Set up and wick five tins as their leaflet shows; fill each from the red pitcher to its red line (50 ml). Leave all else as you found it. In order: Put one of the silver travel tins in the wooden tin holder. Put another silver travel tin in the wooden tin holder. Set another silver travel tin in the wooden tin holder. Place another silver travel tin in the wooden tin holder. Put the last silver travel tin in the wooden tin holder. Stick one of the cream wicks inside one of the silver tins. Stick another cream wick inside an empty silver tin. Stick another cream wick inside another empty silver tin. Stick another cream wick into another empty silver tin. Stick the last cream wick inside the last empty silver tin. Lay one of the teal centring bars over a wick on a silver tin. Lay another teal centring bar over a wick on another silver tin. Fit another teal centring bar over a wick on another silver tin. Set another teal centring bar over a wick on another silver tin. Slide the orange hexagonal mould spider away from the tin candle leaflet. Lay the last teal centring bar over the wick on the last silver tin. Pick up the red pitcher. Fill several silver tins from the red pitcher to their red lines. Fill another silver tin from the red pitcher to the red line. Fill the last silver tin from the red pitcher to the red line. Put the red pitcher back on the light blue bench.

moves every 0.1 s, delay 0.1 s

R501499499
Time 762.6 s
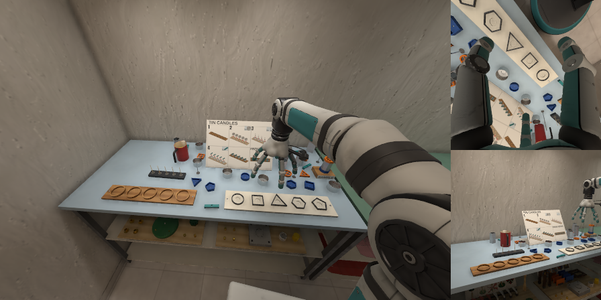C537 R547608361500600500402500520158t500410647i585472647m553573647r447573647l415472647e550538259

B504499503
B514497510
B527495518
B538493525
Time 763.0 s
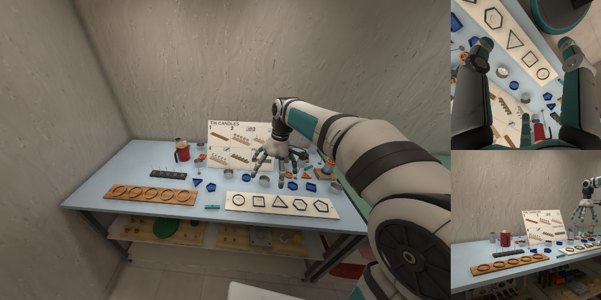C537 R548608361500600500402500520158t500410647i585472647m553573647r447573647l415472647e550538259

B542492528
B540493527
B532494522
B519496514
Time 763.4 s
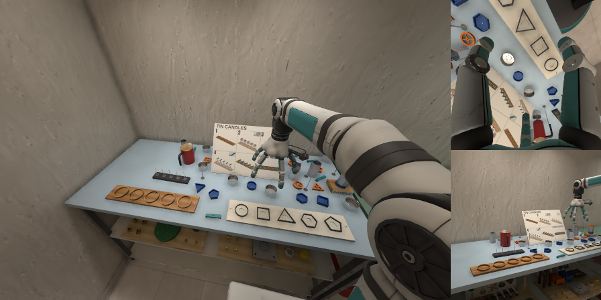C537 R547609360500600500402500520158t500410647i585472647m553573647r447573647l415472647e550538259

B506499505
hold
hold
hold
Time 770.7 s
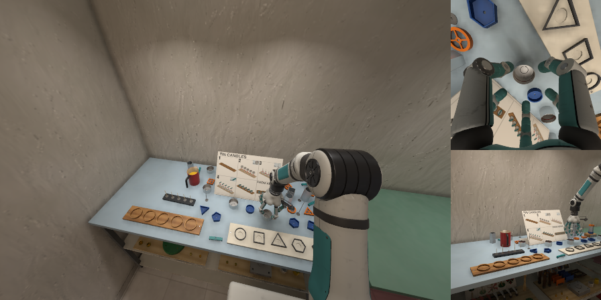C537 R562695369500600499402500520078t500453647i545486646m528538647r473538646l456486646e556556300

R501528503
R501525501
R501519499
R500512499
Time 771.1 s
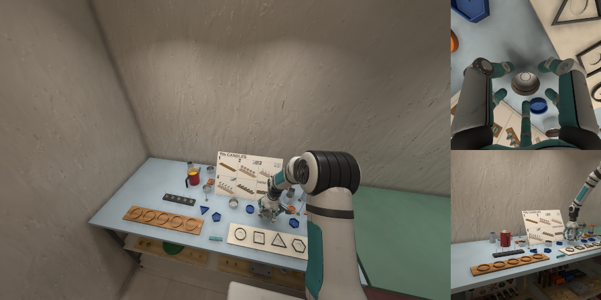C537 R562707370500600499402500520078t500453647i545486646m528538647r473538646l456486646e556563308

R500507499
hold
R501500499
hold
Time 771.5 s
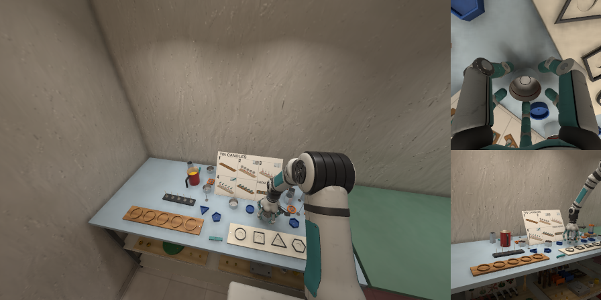C537 R562710370500600500402500520078t500453647i545486646m528538647r473538646l456486646e557565310

hold
Rt500504500i497501501m498497500r501497501l502501501
Rt500507500i494502501m496494500r504495501l506502501
Rt500510500i491503500m494492500r505492500l509503500
Rt500511500i490503500m493491500r507491500l511503500
Rt500506500i495502500m497496500r504495500l505502500
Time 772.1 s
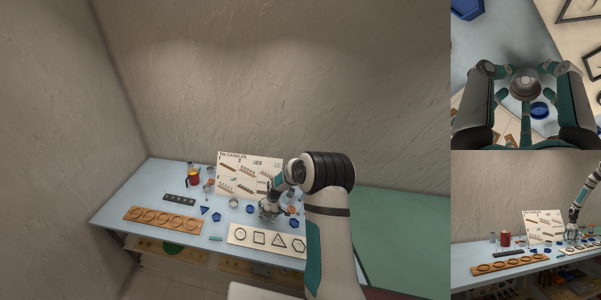C537 R562710370500600500402500520066t500460647i540487647m524533647r476534647l461487647e557565310

Rt500504500i495502500m497495500r503495500l505502500
Rt500503499i497501499m497496499r502497499l504501499
Rt500507497i491503496m493492496r506492496l509503496
Rt500511496i487504495m490487494r509487494l515505494
Rt500511496i487504495m490487494r509487494l515505494
R500494499500501500500t500511496m490487494
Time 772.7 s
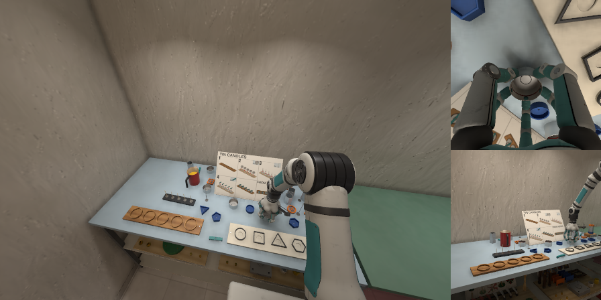C537 R562710370500600500402500520053t500467646i532490646m521528647r480528647l467489646e557565310

R499484498500502500500
R489479498500506500500
R471480497500512500500
R457486496500515500500
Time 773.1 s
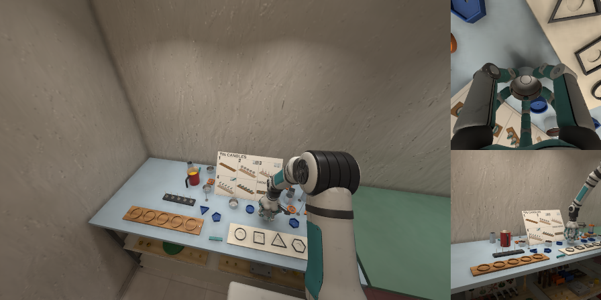C537 R560705370500600500403500524052t500467646i532489646m520528647r480528646l467489646e555562307

R450492496500517500500
R448496495500518501500
R448498495500518501500
R448499495500518501500
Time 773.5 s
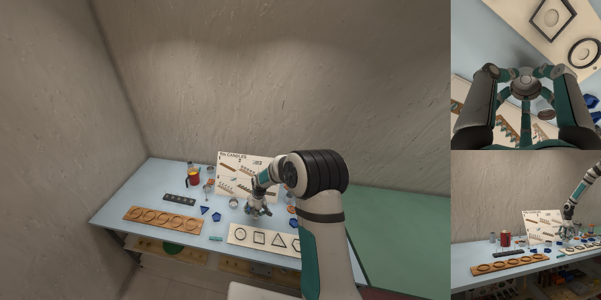C537 R539701369500600500412501548052t500467646i532489646m520528647r480528646l467489646e545559304

R448499496500518500500
R448498496500518500500
R448498496501517501500
R448499495500517501500
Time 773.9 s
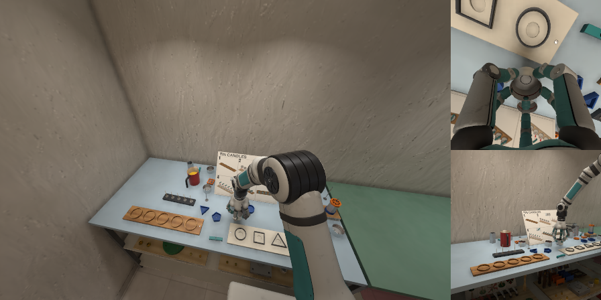C537 R516701367501600500429501570052t500467646i532489646m520528647r480528646l467489646e534561303

R448499495500518501500
R448499495500518501500
R448498495500518501500
R448498495500518501500
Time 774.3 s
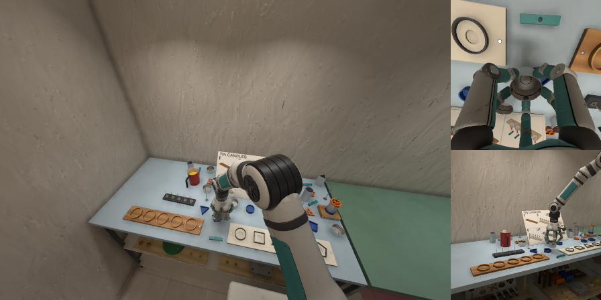C537 R495701366501600500447500585052t500467646i532489646m520528647r480528646l467489646e523564303

R448499495500518501500
R448498496501518500500
R448498495500518500500
R448499495500517501500
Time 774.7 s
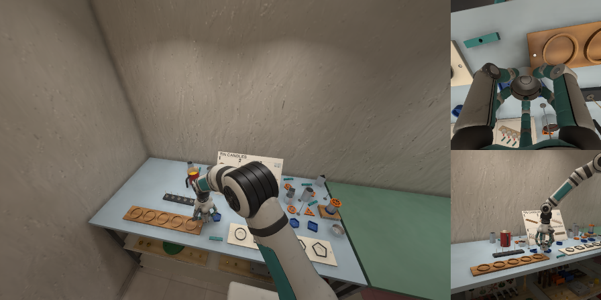C537 R469700364501600500475500597052t500467646i532489646m520528647r480528646l467489646e512569302

R448499496500517501500
R450498496501517501500
R453499496501517501500
R459499496500514501500
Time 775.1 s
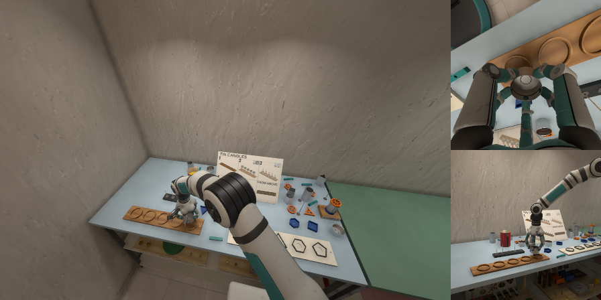C537 R446700363501600500501500600052t500467646i532489646m520528647r480528646l467489646e501578301

R468500496500511501500
R479501497500507500500
R490503498500503500500
R497503499500501501500i488505495r508487494
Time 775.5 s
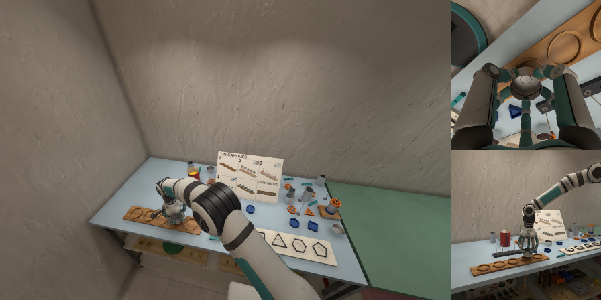C537 R432701362500600500518500598052t500467646i532489646m520528647r480528646l467489646e495586301

hold
R501499499
hold
hold
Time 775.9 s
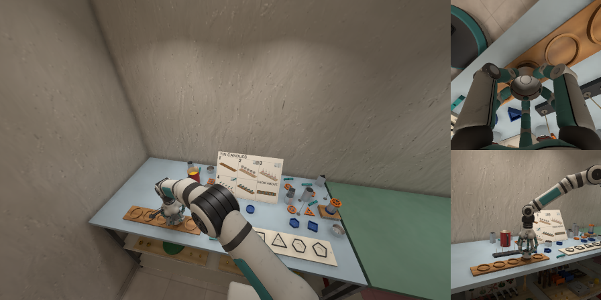C537 R430702362500600500520500598052t500467646i532490646m520528647r480528646l467489646e494587301

hold
R501502499501500500500
R501506498
R500508498501500501500
R500507499
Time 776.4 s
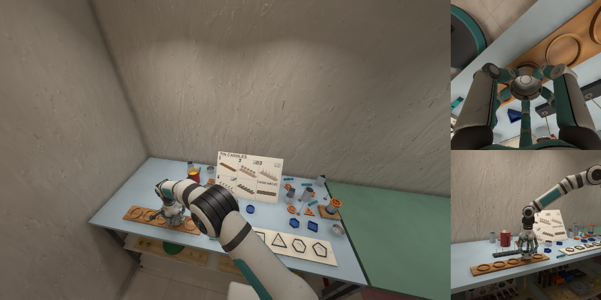C537 R430704362500600500520500598052t500467646i532490646m520528647r480528646l467489646e494588301

R501506499
R501504499
hold
R502500498i489504496m491486493l514506494
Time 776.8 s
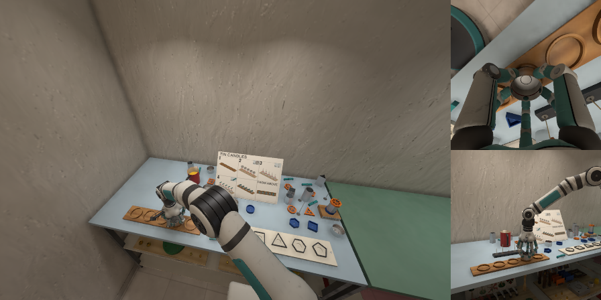C537 R430707362499600501520499598052t500467646i532490646m520528647r480528646l467489646e493589301

R502499498
hold
Rt500508497i491503497m493490496r506490496l511504496
Rt500503499i497501499m497496499r502496499l504501499
Rt500499500i501500500m500500501r499500500l499500500
Rm500501500r499500500
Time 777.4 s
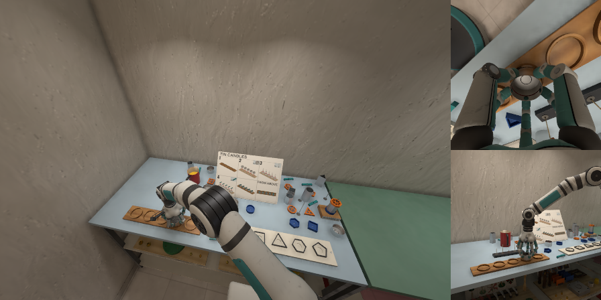C537 R430707362499600501520499598054t500467646i533489646m521529647r480529647l467489646e493589301

Rt500499500r499500500l499500500
R501499498t500499500i501500500m500500499r499500500
Rt500497500i502499500m501502500r498502500l497499500
Rt500493500i506497500m504505500r496505500l494498500
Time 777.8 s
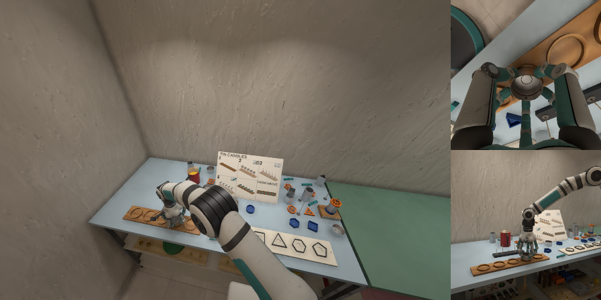C537 R430707362499600501520499598057t500465647i534489646m522530647r479530647l466489646e493589301

Ri506498500m504505500
Ri504499500m502503500r498503500l497499500
hold
Rm499499500
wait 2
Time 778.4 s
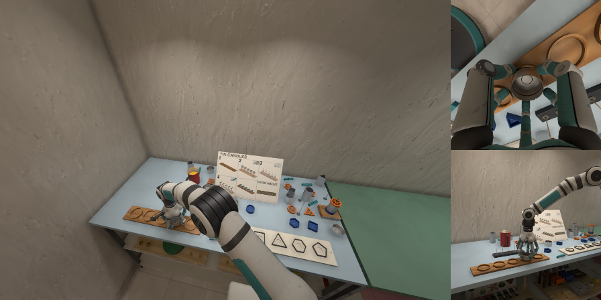C537 R430707362499600501520499598069t500458647i540487646m525534647r475534647l460487647e493589301

R501489499t500496500i503499500m502503500r498503500l496499500
R502478499t500495500i505498500m503504500r497504500l495498500
R508468501
R517465504i502499500
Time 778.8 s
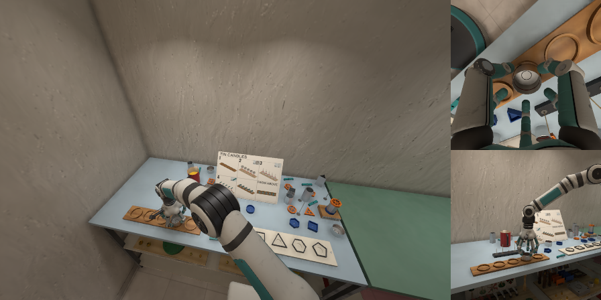C537 R431701362499600501520499598076t500454647i543486646m527537647r473537647l457486647e494586300

R530469509l499500500
R541478513
R546487514499500499500
R547493515
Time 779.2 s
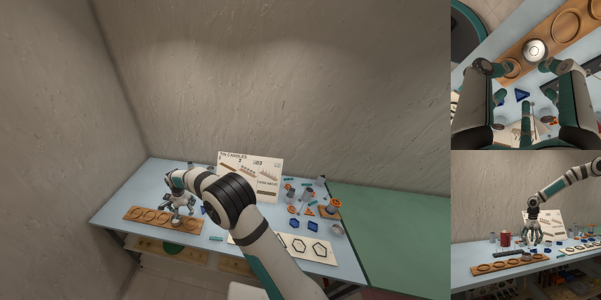C537 R445690367499600501520499598078t500453647i545486646m528538647r472538647l456485647e502575300

R547496515
R548496514
R548496514
R548496515
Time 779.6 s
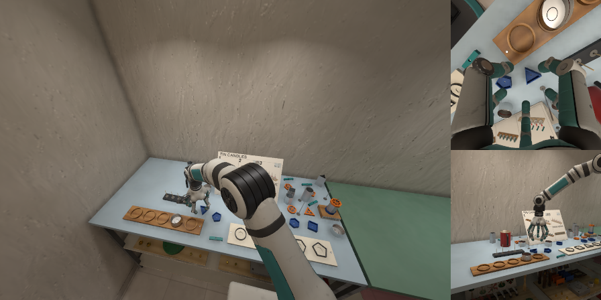C537 R463688373499600500520500598078t500453647i545486646m528538647r472538647l456486647e512570302

R548497515
R547496515
R547496515
R548496515
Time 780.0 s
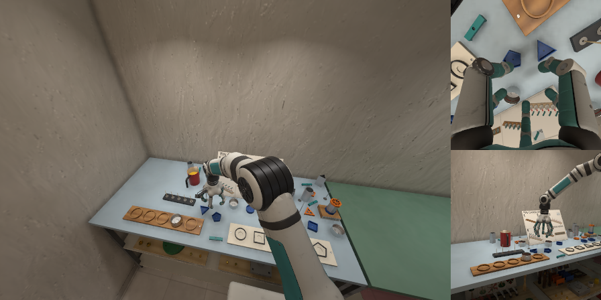C537 R486687380499600500520500598078t500453647i545486646m528538647r472538647l456486647e522566304

R548498515
R546502514
R541511512
R534518510
